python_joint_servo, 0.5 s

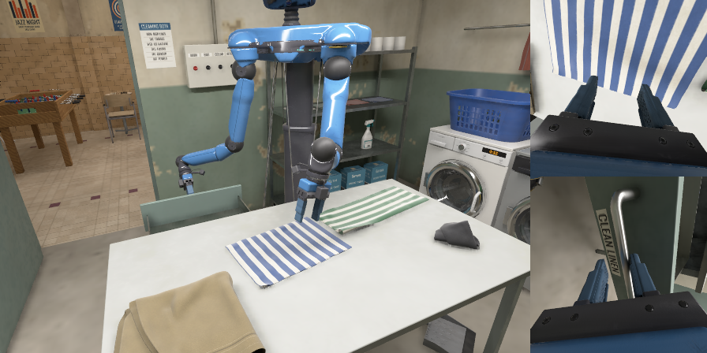R joints 78 6 71 40 -104 -32, 275 -463 758, 53 52 -67, 48 47 74, 35. L joints 6 26 92 11 -107 51, 612 232 967, 21 -15 -97, -77 58 -26, 60. Torso joints 712. Base. Camera 1454 437 1476, -85 -35 -39, -37 93 -3
right.servo_j([1.361, 0.097, 1.238, 0.699, -1.807, -0.567])
right.gripper.move(0.035)
left.servo_j([0.106, 0.451, 1.613, 0.184, -1.865, 0.888])
left.gripper.move(0.060)
torso.move(0.712)
base.move(0.000, 0.000, 0.000)

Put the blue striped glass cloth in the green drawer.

right.servo_j([1.419, 0.120, 1.285, 0.687, -1.897, -0.566])
right.gripper.move(0.040)
left.servo_j([0.105, 0.451, 1.612, 0.184, -1.865, 0.888])
base.move(0.000, 0.000, 0.002)
